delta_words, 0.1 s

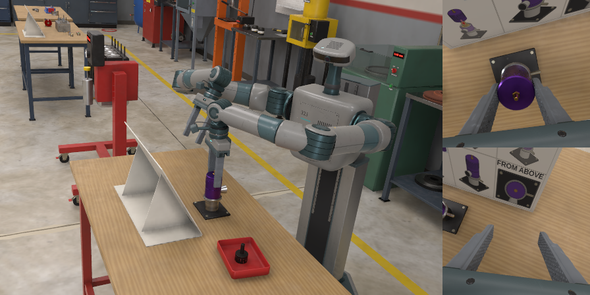R -57 656 1666, -35 90 -26, -59 0 81, 80. L 36 726 1447, 0 100 0, -34 0 94, 57. Base. Camera 850, 3 38 92, 100 -8 0

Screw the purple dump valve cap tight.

R right 0 L left 1 away 1 cw 38 close 10 B500500500
